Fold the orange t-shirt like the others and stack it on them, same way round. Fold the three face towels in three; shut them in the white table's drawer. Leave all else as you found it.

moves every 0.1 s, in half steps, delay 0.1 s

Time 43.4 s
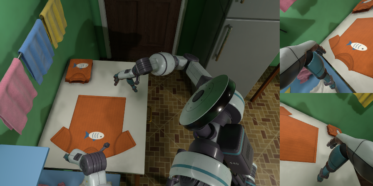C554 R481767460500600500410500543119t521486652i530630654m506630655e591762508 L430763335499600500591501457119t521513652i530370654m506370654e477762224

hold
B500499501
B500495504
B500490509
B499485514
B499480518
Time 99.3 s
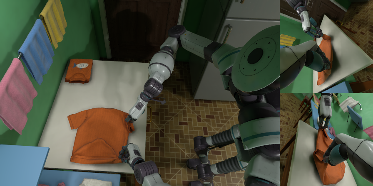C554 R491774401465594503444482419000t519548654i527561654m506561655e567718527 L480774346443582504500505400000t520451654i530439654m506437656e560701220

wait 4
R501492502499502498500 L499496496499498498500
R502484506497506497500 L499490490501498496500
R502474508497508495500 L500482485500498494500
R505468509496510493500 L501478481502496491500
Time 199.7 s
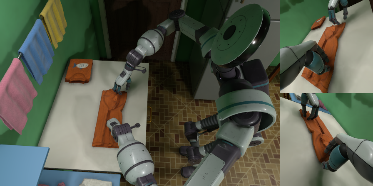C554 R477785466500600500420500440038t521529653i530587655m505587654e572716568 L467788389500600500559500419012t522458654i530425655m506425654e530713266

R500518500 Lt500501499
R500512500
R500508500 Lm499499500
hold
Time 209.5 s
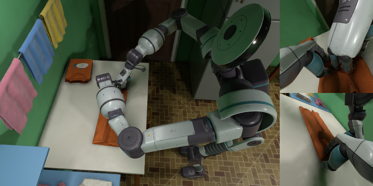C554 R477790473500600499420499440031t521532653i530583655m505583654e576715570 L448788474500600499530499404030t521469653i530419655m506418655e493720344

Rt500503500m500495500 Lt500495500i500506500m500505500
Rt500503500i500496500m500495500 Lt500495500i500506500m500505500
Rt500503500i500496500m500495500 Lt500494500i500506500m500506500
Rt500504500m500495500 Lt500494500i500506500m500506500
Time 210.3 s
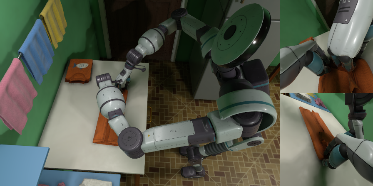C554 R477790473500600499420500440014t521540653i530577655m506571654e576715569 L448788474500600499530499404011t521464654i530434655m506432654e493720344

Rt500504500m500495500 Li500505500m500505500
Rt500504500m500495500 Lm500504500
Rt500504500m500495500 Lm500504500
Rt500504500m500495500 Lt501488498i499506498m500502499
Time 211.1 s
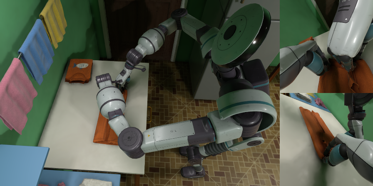C554 R477790473500600499420500440001t522548653i530578655m505561655e576715570 L448788474500600500530500404000t521456652i528446652m506441652e494720344

Rt500505500 L498508501t504476491
Rt500506500
Rt500510496i500493498m501496498 L498510499m500506497
Rt502520492i500486496m501493496 Lt504475491
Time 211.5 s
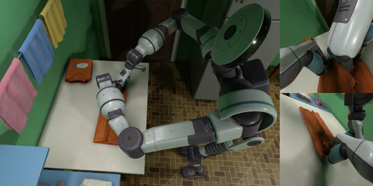C554 R477790473500600499420500440000t522552654i530578655m505562655e576715570 L448788474500600500530500404000t520456652i527444652m507441653e494720344

Rt502526488i499481494m501490495 L498508499
Rt502522490
hold
Rm501494496
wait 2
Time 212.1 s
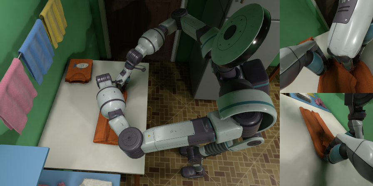C554 R477790473500600499420500440000t522558652i529575654m506557653e576715569 L448788474500600500530500404000t520456652i527444652m506442653e494720344

hold
L498510499
R501510502
hold
R501508502
L498508499
hold
hold
hold
L496510499
hold
L498508499
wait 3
R500500500 L498500499
R500490500 L498490499
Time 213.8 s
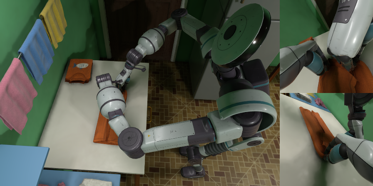C554 R477790473500600499420500440000t522558652i529575654m506557653e576715570 L448788474500600500530500404000t520456652i527444652m506442653e494720344

R499476498502502499500 L498478499m501506497
R501464496 L499464496
R500456494502504499500 L498456494
R500454492500504500500 L500454494
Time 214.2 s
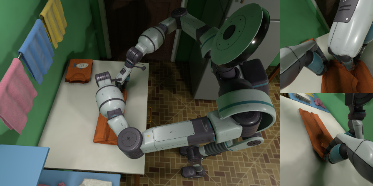C554 R477784473500600500420501441000t522558652i529575654m506557653e576714570 L447783474500600500530500405000t519456652i527444652m506442653e493719343

R499454490 L500456492e494472487
R501456487500502500500 L499456488
R500456484 L498456484
R499458480500502500500 L499458480
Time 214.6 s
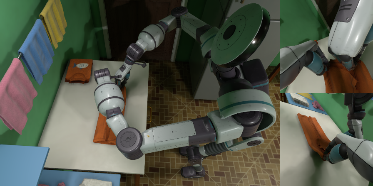C554 R477775470500600500418500442000t522558652i529575654m506557653e575712570 L447773472500600500530500404000t519456652i527444652m506442653e492713340

R498460478500504500500 L496460478
R500466477 L499466480
R499474482 L500474484
R499480488 L498480486
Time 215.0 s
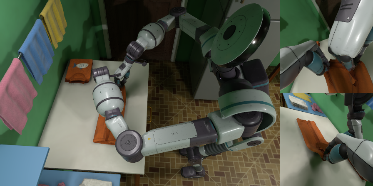C554 R477766465500600500417500444000t522558652i529575654m506557653e571711569 L447765467500600500530500405000t519456652i527444652m506442653e492709335

R500490494
hold
hold
L500500500
hold
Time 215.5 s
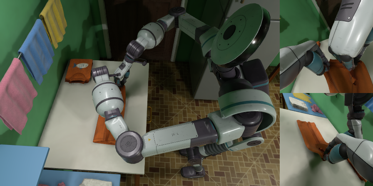C554 R477765465500600500417500444000t522558652i529575654m506557653e570711568 L447763466500600500530500404000t519456652i527444652m506442653e492709334

hold
R498490494 L498490494
R498480486502502499500 L499480488502500499500e500486485
R498470476504502499500 L498470478
R498464469 L498464469504498499500
R498460463504500499500 L498460463506498498500
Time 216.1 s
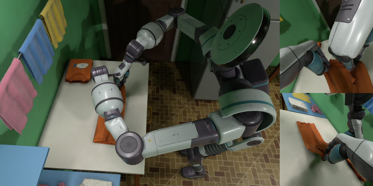C554 R476760461500600502417501445000t522558652i529575654m506557653e566711566 L447759463500600501530501405000t519456652i527444652m506442653e492706329

R499458459506500500500e451492478 L498458461506500498500
R496458455506500500500 L497460457506500500500
R495462452508500498500 L496464453506500500500
R497468449508500498500 L497468449506500498500e515490448
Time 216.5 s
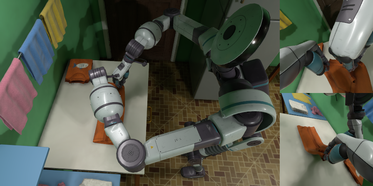C554 R476753454500600505417503445000t522558652i529575654m506557653e558710563 L446751456500600505530505405000t519456652i527444652m506442653e494705322

R496472445508500500500 L497472449508500498500e517492448
R496476445508500500500 L496476445508500498500e519500447
R497478443508500500500 L495480443508500498500e521504447
R495480443508500500500 L495480443508500498500e523504446
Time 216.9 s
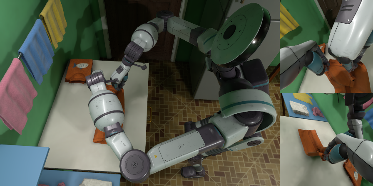C554 R475746442501599511417507445000t522558652i529575654m506557653e542709552 L446745444501599511530510405000t519456652i527444652m506441653e498704308

R497482441510500499500 L495482443508500500500e525506446
R497486441510500499500 L497488441508500500500e527510447
R496488439508500500500 L494488439510500497500e528508449
R496492439508500500500 L494492439510500497500
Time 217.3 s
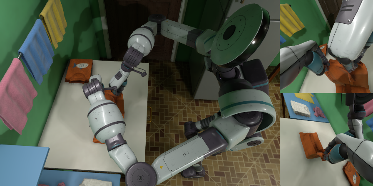C554 R475743432501599517417511446000t522558652i529575654m506557653e532708544 L445741433501599516531515406000t519456652i527444652m506441653e503705300

R496498439508500498500 L497498441508500498500
R495502441508500500500 L497504441506500500500
R497506441508500500500 L495508441508500500500
R497512441508500500500 L497512441508500498500
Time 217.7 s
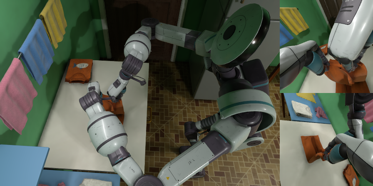C554 R474742419502597522417514447000t522558652i529575654m506557653e520707531 L444740421501598522531521407000t519456652i527444652m506441653e509707289

R497514441506498500500 L497514441506500498500e533512460
R495516441506500500500 L495518443506500498500e531510463
R495520443506500500500 L495520443508500498500e532514465
R498524445508500500500 L497524443508500498500
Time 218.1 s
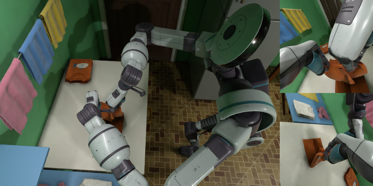C554 R473745407502596527417517447000t522558652i529575654m506557653e512708518 L443743409502596527531525408000t519456652i527444652m506441653e516711281

R498524445508500500500 L495524443506500500500
R496528447506500500500 L496530447506500500500
R497534451506500500500 L497536451508500498500
R496540455506500500500 L496540455506500498500
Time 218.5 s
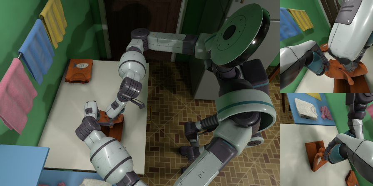C554 R472751394503594533417521449000t522558652i529575654m506557653e504709502 L442749396502594533531531410000t519456652i527444652m506441653e525717273

R497542457506498500500 L497544459506500498500
R498544461506498498500 L497544459506500500500e526520483
R496546462506500500500 L498546461506500500500e525520485
R497546464504500501500 L497546464506500500500e524522487
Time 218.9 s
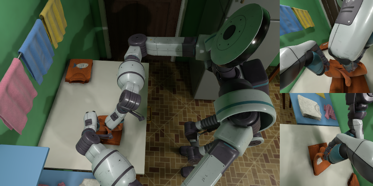C554 R472760386504592538417524449000t522558652i529575654m506557653e501712492 L442758387503593537531535411000t519456652i527444652m506441653e531722269

R499548465504500501500 L499550465
R498548469504500501500 L498548469504500499500
R499544473 L500542475504500499500
R499536480502500499500 L501536479
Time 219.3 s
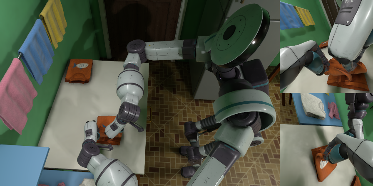C554 R471769380504591541417525450000t522558652i529575654m506557653e500715486 L442767381503591540531537413000t519456652i527444652m506441653e534726268

R501524487502500499500 L500526485502498499500
R500514494 L500514494
L499506498500500500500
R500500500
